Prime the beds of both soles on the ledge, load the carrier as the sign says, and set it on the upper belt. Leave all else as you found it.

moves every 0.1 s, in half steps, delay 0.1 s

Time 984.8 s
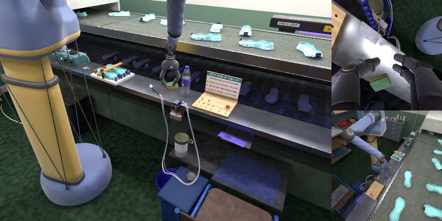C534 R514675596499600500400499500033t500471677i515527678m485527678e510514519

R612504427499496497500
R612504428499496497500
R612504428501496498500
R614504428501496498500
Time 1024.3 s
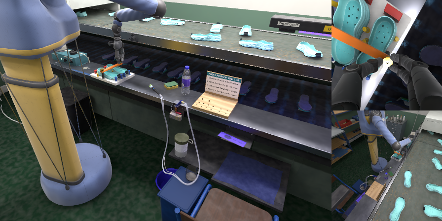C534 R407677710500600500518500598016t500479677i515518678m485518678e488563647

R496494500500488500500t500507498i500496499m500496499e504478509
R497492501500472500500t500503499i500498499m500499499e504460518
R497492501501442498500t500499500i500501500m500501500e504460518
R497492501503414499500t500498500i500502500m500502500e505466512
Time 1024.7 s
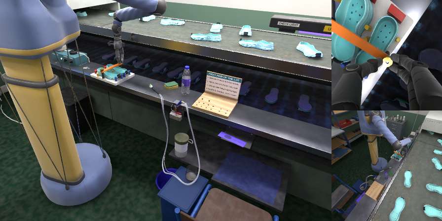C534 R407676710500600500505500600018t500478677i515518678m485518678e488559649

R498492499500400500500t500497500i500504500m500504500
R501492498500398500500t500497499i500504500m500504500
R500496500500400500500
R500498500500400500500i500503500m500503500e501476510
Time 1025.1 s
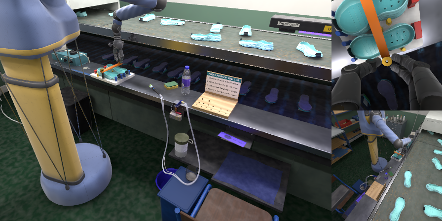C534 R407675711500600500438500578025t500474677i515522678m485522678e489553652

R499496502500398500500t500501500i500502500
R497496501500398500500t500501500m500501500
R499496502500400500500e499478511
R498498499500400500500
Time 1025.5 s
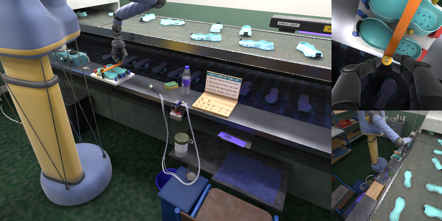C534 R407675711500600500401500516027t500475676i515524678m485524678e488548654

R497496501502400501500e498474512
R498498499502404501500
R498498499501408498500
R497498501501410498500e496492507
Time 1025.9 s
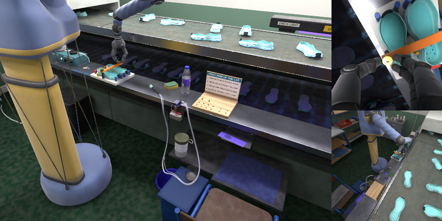C534 R408675712499600500415499447027t500475676i515524678m485524678e488543657

R496498500500404500500
R496496500500402500500
R496496500500400500500
R496496500502400501500e495472513
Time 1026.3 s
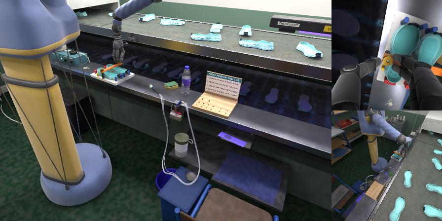C534 R407675712500600499469499405027t500475676i515524678m485524678e486540660

R496498498502400501500
R496496498503400499500
R496498495501400498500
R496496498500400500500e490468518
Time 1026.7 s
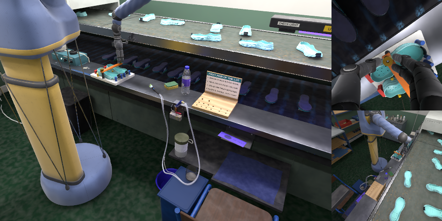C534 R407675712500600500541500409027t500475676i515524678m485524678e485534663

R496498498500400500500
R496496498500400500500
R496498495500400500500
R497498496500400500500e490472515
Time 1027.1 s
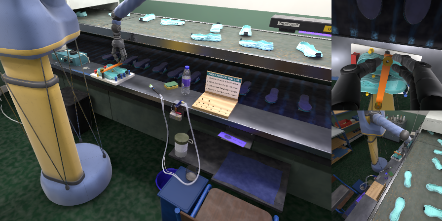C534 R406675712500600500592500460027t500475676i515524678m485524678e482528667

R498500495500400500500
R497500496500400500500
R497500496500408500500e487474516
R499498497500444500500
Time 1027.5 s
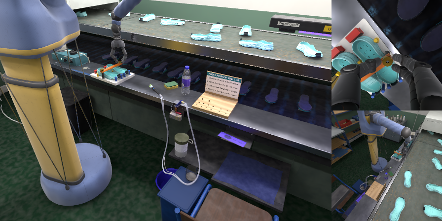C534 R406676711500600500595500532027t500475676i515524678m485524678e480522670

hold
R499498497500498500500
hold
hold
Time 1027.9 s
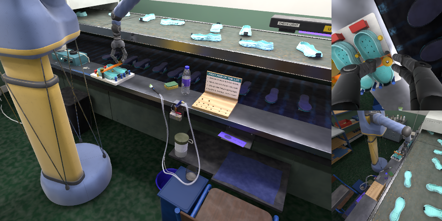C534 R407676711500600500588500547027t500475676i515524678m485524678e478519672

R496500498500512500500t500504500i500495500m500495500
R498500499500530500500
R498500499500558500500t500504500i500495500m500495500
R497498501500584500500t500499500i500494500m500494500e514530483
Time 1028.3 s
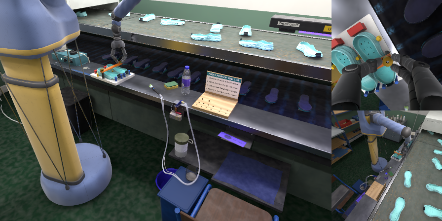C534 R407677711500600500594500533021t500477676i515520678m485521678e479521671

R497498501500598500500i500499500m500498500
R497498501500600500500t500503499i500498499m500498499
R497498501500600500500t500507498i500497498m500496498e515530481
R497498501500600500500t500509498i500495498m500494498
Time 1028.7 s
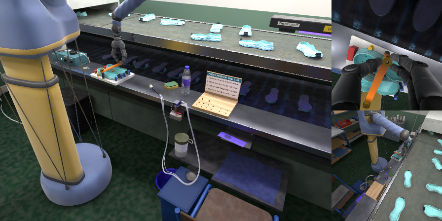C534 R407677711500600500593500464019t500477676i515518678m485519678e482527667

R497496501498600499500t500507498m500494498
R498496499498602499500t500507498i500494498m500493498
R500496500501602498500e509526484
R498496499501602498500
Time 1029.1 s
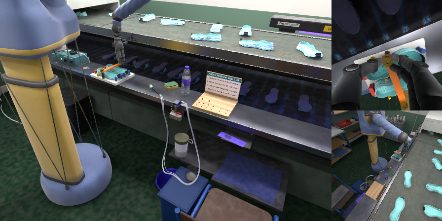C534 R407677712500600500545500411017t500479676i515518678m485518678e484534663

R498496499500600500500
R498496499500600500500
R500496500500600500500e507528483
R498496499500600500500
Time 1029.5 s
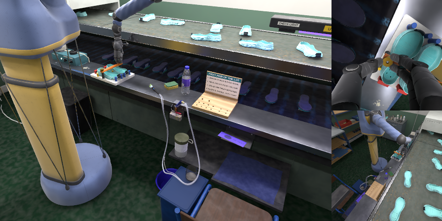C534 R407677711500600500473500404017t500479676i515518678m485518678e486540660

R498496499500602500500e506524485
R498496499498602499500
R498496499498600499500
R498496499500600500500e505526482
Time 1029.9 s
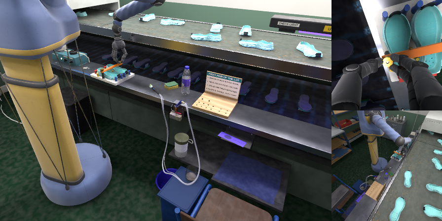C534 R408677711500600500415500447017t500479676i515518678m485518679e487545657

R499496497500600500500
R496496498500600500500
R496496498500602500500e504524484
R496496498500602500500
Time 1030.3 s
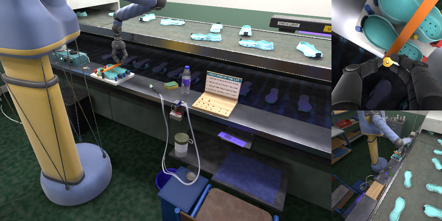C534 R408677711500600500402500517017t500479676i515518678m485518678e488550653

R496496498500600500500e502518488
R496496498500600500500
R496496498500602500500
R496496500500602500500e500524487
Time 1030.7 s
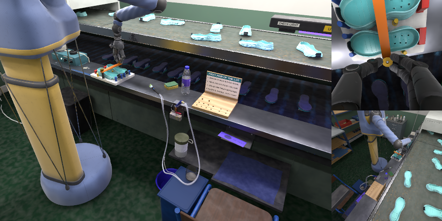C534 R408677710500600500439500579017t500479676i515518678m485518678e488555651

R496496500500600500500
R496496500500600500500e499520490
R496496498500582500500
R496496498500544500500
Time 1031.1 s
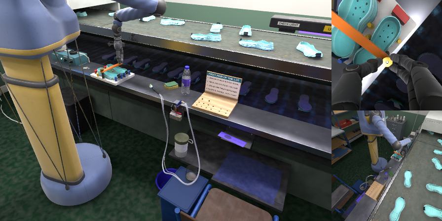C534 R407677710500600500507500600017t500478677i515517678m485518678e488560648

hold
hold
R496494498500488500500t500506498i500496499m500496498e503474511
R498492499501472498500t500502499i500498499m500498499e502458522
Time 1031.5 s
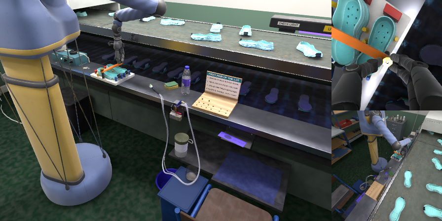C534 R407677710500600500517500598017t500479677i515518678m485518678e488561648

R498492499501442498500t500499500i500501500m500501500e501460519
R499492497500416500500t500498500i500502500m500502500e503470511
R501492498500402500500t500497500i500503500m500504500e502474508
R501494498500400500500t500496500i500504500m500504500e502478508
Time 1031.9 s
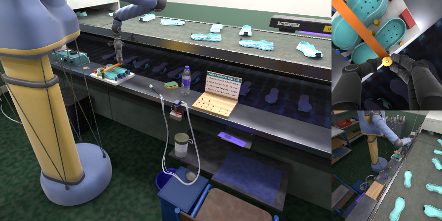C534 R407676710500600500471500596021t500477677i515519678m485520678e488553652

R498494499500398500500t500498500m500503500
R498498499500398500500i500503500m500503500
R499496502500400500500t500501500e499476511
R500498500501400498500
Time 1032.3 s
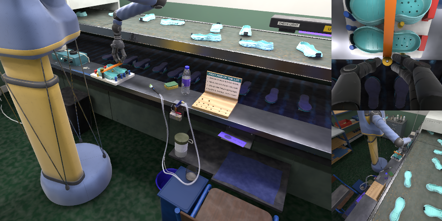C534 R408676711500600500414500550027t500474677i515523678m485524678e489548654

R499498502503400499500
R498498499500400500500e498474512
R498496499500400500500
R496496503500404500500e500490504
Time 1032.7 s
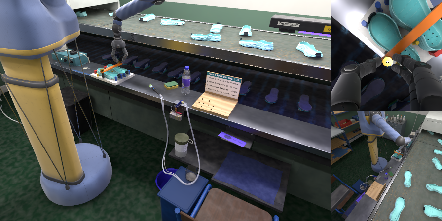C534 R408676711500600500402500480027t500475677i515524678m485524678e488543657

R497498501500410500500
R497498501500410500500
R496496500503404499500
R494496499503400499500e494472515
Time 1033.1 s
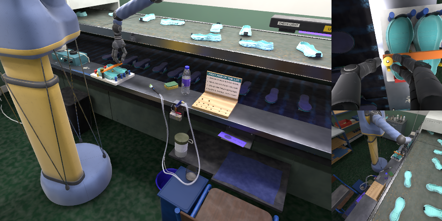C534 R408676712500600500437500422027t500475677i515524678m485524678e487540659

R494496499500400500500
R496498500500400500500
R498498499500400500500e491472516
R496496498500400500500
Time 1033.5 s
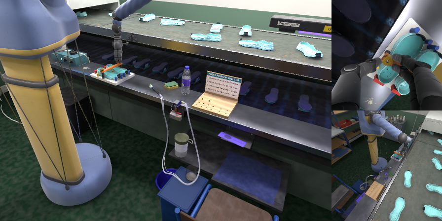C534 R407676712500600500505500400027t500475677i515524678m485524678e485535662

R496496498500400500500
R496498495500400500500
R497496496502400501500e489468517
R496498498502400501500
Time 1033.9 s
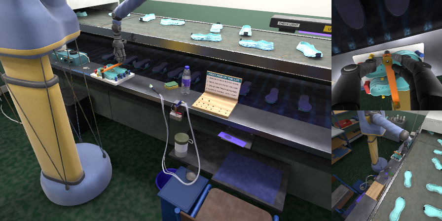C534 R407676711500600499571500429027t500475677i515524678m485524678e483528666

R496498498500398500500
R497498496500398500500
R498500495500400500500e486468517
R498500495500400500500
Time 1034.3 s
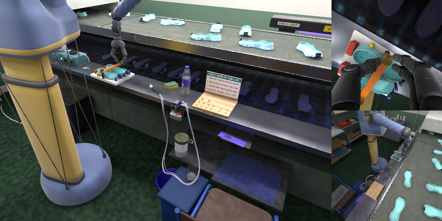C534 R407676711500600500600500496027t500475677i515524678m485524678e480522670

R496500498502410501500
R497500496500444500500
hold
R498496499
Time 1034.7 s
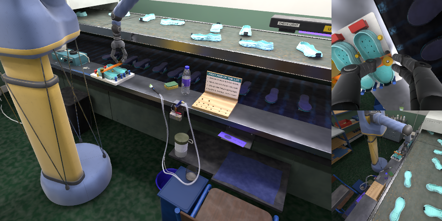C534 R407676711500600499589500547027t500475677i515524678m485524678e476516674

hold
R498498499500504500500t500505500i500494500m500494500
R497498501502514501500e516524484
R497498501503530499500t500505500m500494500e527544471
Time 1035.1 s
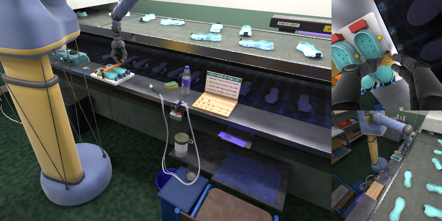C534 R407676711500600499590500545023t500477677i515522678m485522679e476516674

R498498499501560498500t500500499i500499500m500498500
R499498502500588500500t500504499i500497499m500497499
R497498501500598500500t500507497i500495498m500496498
R497498501500600500500t500509497i500494497m500494497
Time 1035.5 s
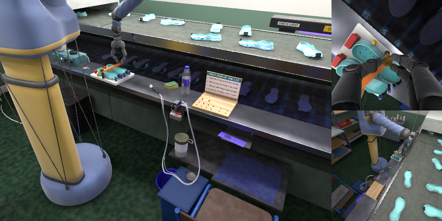C534 R407676711500600500600500497019t500478677i515519678m485519678e481524669

R497498501500602500500i500495498e511530483
R499496502500602500500i500495498
R499496502498600499500
R500496500498600499500
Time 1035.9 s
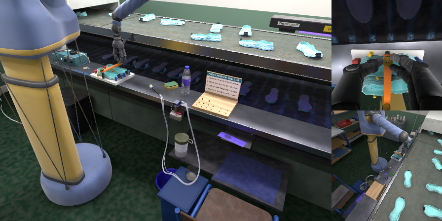C534 R407677711500600500572500431017t500479676i515518678m485518677e484531665

R500498500499600497500
R500496500501600498500e510526482
R500496500500600500500
R500496500500602500500
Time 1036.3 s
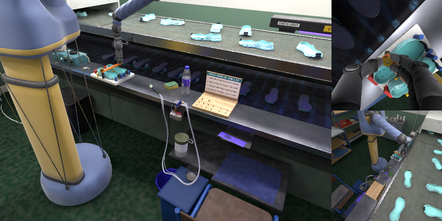C534 R407677712500600500507500400017t500479676i515519678m485518678e485538661

R501496498498600499500e506526485
R501496498498596499500e505512491
R499496497500590500500e503504495
R499496497500592500500
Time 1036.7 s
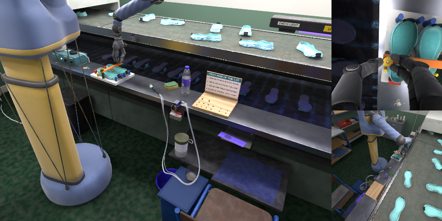C534 R408677712500600499440499420016t500480676i515519678m485519678e487542658

R499496497500596500500
R499496497498598499500e503526486
R497496496498600499500
R497496496500600500500e503522486
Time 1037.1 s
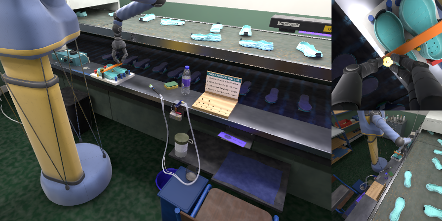C534 R408677711500600499403499478016t500480676i515519678m485519678e488546655

R497496496500600500500
R496496498500602500500
R496496498500602500500t500505499i500496499m500495499e500524487
R496496500500602500500t500505498
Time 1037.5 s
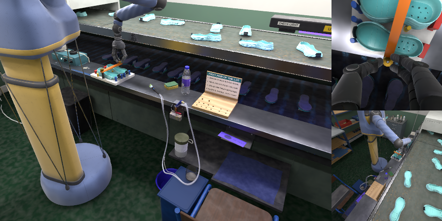C534 R408677710499600500413500549017t500480676i515518678m485520678e489551652

R499498502500470500500t500506498m500492498
hold
Rm500495498
Rt500507498i500494498m500497499
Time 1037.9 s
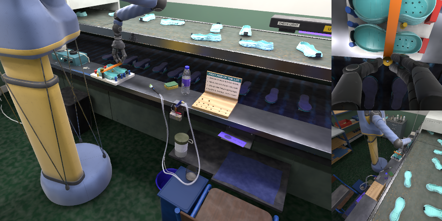C534 R408676711499600500412499547017t500479676i515520678m485517678e489552652

hold
R498496499500500500500i500492498
hold
R496498498
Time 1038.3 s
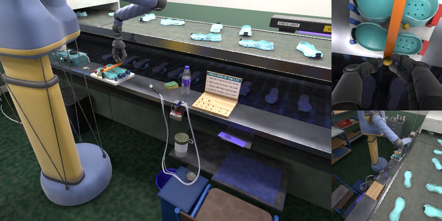C534 R408676711499600500411499546017t500480676i515520678m485517678e489552652

hold
Rt500504498i500494498m500498499
Rt500501500i500498500m500499500
Rt500499500i500501500m500501500
Rt500498500i500503500m500503500
Rt500497500i500504500m500504500
Rt500496500i500504500m500504500
R498498499i500502500
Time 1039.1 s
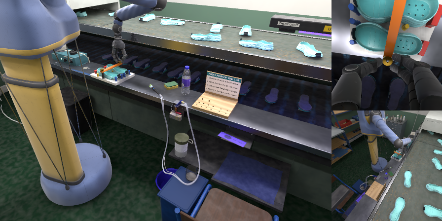C534 R408676711499600500411499546023t500477677i515524678m485520678e489552652

Rm500503500
R498498499501498498500
R496500495501486498500
R494504494501476498500
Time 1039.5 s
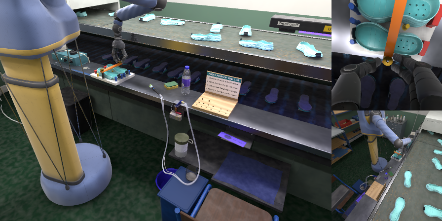C534 R408676711500600500410500544027t500474677i515525678m485523678e489552652

R496506495501482498500
R497508496m500501500
hold
R498502499
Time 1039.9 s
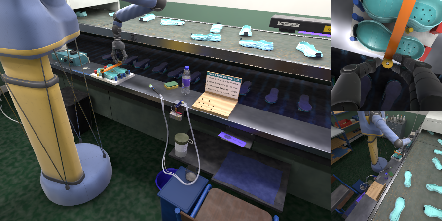C534 R408678710500600500406500535028t500474677i515525678m485524678e488552652

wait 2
Rt500501500i500499500
Rt500505500m500496500
R498498499
Rt500505500m500496500
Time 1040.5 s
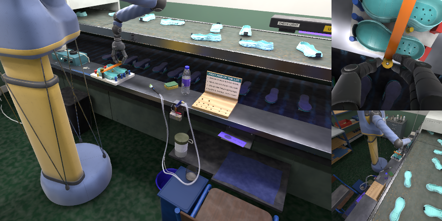C534 R408678710500600500406500535024t500477677i515525678m485523678e488553652

Rt500500499m500496500
Rt500501500m500500501
Rt500513495i500490497m500491497
Rt500525489i500481493m500483493
Rt500531484i500475490m500477489
R498498499500504500500t500530485
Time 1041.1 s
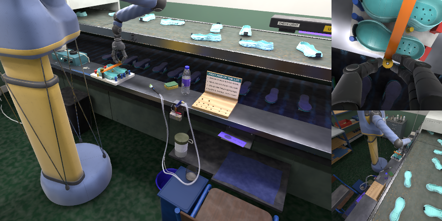C534 R408678710500600500406500535019t500480676i515523678m485519678e488552652

R497496501500510500500m500479491
R497496501498516499500
R497496501499524497500
R497496501501528498500
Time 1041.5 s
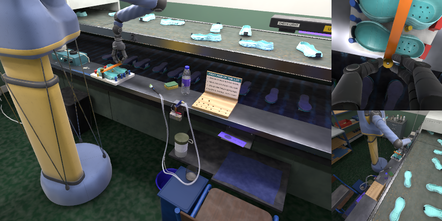C534 R408678710499600500409499541017t500481676i515522677m485519677e489553651

R496496500501528498500
R496496500501528498500i500480492m500478490
R496496500499526497500
R496496500498522499500e499500502
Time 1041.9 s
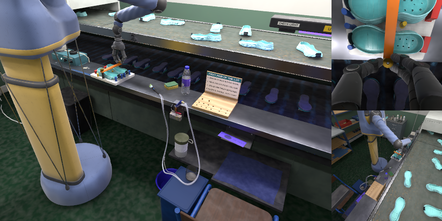C534 R408678710499600500419499558016t500481676i515519677m485519677e489555651

R496496500500514500500
R497496501501510498500i500482493m500478491
R497496501501510498500
R496496503500510500500
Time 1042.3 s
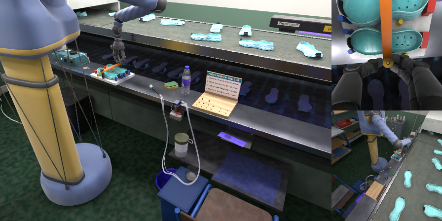C534 R408678710500600500425500566016t500481676i515519677m485519677e489555651

R496496503500510500500
R497496501498508499500
R496496503498508499500
hold
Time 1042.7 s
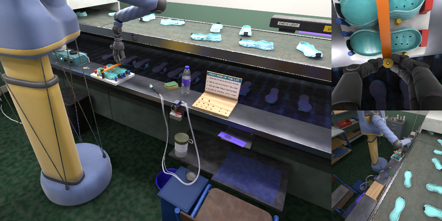C534 R408678710499600500428499570016t500481676i515519677m485520677e489555650

R496496503501506498500
R498496504501508498500
R498496504498508499500i500484494m500476490
hold
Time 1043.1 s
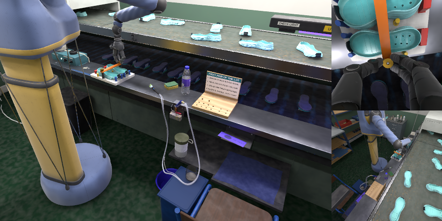C534 R408678710500600501431499572016t500481676i515518676m485520677e489556650

hold
R500496504501508498500
R499496506501516498500
R499496506500522500500
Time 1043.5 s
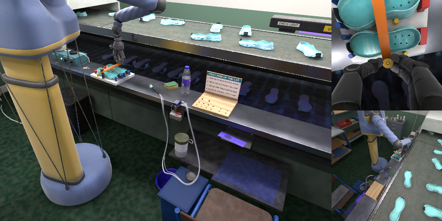C534 R408678710500600500433500575015t500481676i515517677m485520677e488556650

R499496506498526499500
R500496504498526499500
R500496504498526499500i500487495m500474489
R499496502501526498500
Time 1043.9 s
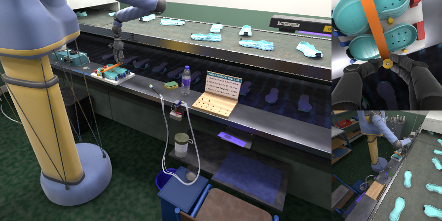C534 R407678711500600500446500584015t500481676i515515676m485521678e488557650

R499496502501524498500e499498502
R499496502498518499500i500489495m500472487
R499496502498512499500
R499496502498508499500e500494504
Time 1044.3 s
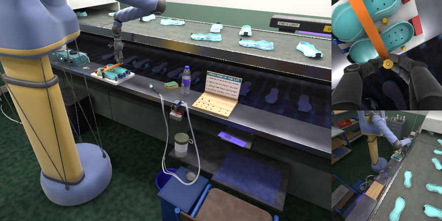C534 R407678711500600500459499591015t500482676i515514676m485523678e488557650

R499496502498508499500e499492506
R499496502498508499500i500490495m500469486e499492506
R499496502498508499500e501494503
Re498498504
